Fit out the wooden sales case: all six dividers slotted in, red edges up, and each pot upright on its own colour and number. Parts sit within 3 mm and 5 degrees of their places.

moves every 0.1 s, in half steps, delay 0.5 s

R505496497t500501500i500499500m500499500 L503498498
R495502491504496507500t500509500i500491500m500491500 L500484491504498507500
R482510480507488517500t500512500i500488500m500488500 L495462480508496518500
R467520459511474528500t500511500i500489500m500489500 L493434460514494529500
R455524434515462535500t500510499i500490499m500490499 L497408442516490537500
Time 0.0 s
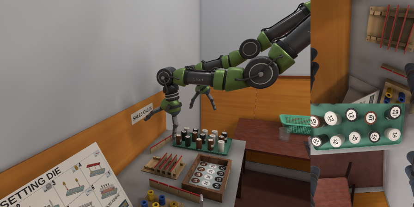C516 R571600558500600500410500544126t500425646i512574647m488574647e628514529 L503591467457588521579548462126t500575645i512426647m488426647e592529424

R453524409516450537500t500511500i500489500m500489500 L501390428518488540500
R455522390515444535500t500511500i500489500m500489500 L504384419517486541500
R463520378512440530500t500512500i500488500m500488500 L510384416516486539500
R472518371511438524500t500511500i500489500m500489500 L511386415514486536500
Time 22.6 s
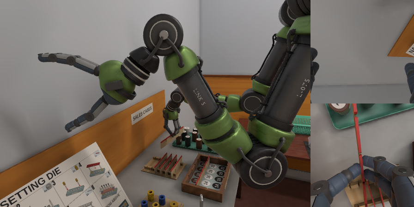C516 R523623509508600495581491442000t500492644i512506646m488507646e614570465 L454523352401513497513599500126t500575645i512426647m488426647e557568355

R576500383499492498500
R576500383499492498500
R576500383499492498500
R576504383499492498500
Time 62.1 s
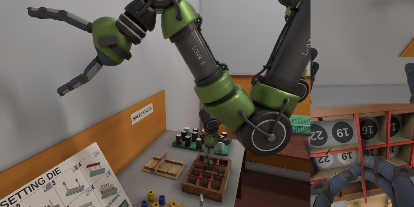C516 R558636458491599487455484412000t500492644i512507646m488507646e638554455 L454503352401513497513599500126t500575645i512426647m488426647e557548355

R504506502
R503508501
R502510499
hold
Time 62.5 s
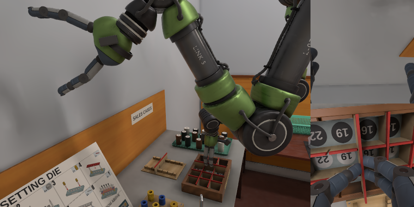C516 R557636458491599487455484412000t500493644i512507646m488507646e637554455 L454503352401513497513599500126t500575645i512426647m488426647e557548355

R502504499
hold
hold
hold
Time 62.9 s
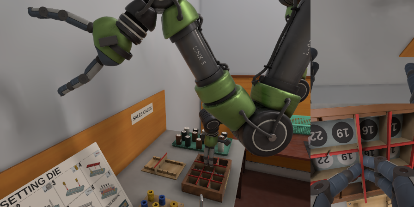C516 R558637458491599487455484412000t500493644i512507646m488507646e637554455 L454503352401513497513599500126t500575645i512426647m488426647e557548355

Ri500488495m500488494
hold
R503504501501500502500
R504510500502500503500
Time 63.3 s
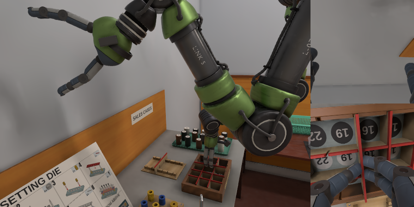C516 R558638458491599487455484412000t500492644i512507646m488507646e637554455 L454503352401513497513599500126t500575645i512426647m488426647e557548355

R504514500
R503516498
R502516499
Rt500511495i500490495m500489495
R501510502t500505498i500496498m500496498
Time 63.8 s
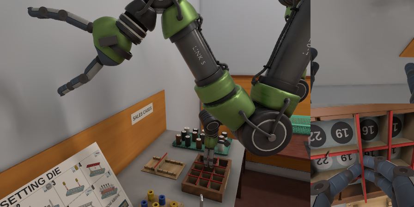C516 R558638458491599487456484412000t500492644i512507646m488507646e637554455 L454503352401513497513599500126t500575645i512426647m488426647e557548355

Rt500499500i500501500m500501500
Rt500498500i500502500m500502500
R502504499t500497500i500503500m500503500
Rt500496500i500503500m500503500
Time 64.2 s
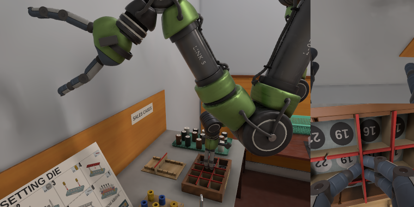C516 R558640458490599488456484412000t500492644i512507646m488507646e637554455 L454503352401513497513599500126t500575645i512426647m488426647e557548355

hold
Ri500502500m500503500
Rt500498500i500502500
R503488501t500498501
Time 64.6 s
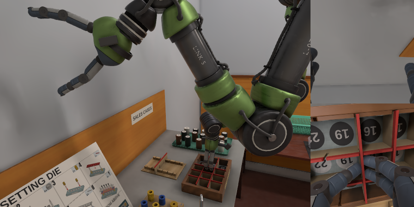C516 R558641458490599488456484412002t500490644i512510646m488510646e636554455 L454503352401513497513599500126t500575645i512426647m488426647e557548355

R501464502500498500500t500498501
R491442508500490500500i500501501
R465430520500470500500m500501500
R442436531502450499500
R422458540503434498500
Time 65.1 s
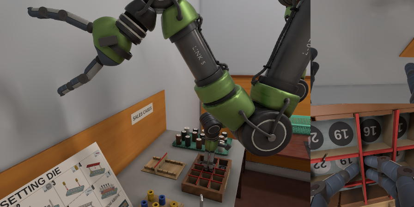C516 R558641458490599488456484412009t500487644i512512646m488513646e637554455 L454503352401513497513599500126t500575645i512426647m488426647e557548355

R415478544503428498500
R413492545503426498500
R413496545504426500500
R414498547504424500500
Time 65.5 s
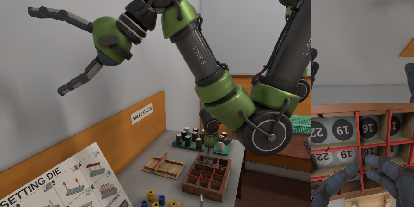C516 R555633459491599487463484408011t500485645i512514647m488514646e636554455 L454503352401513497513599500126t500575645i512426647m488426647e557548355

R416498546505424502500
R416498546505424502500
R415498544505426502500
R413498545505426502500
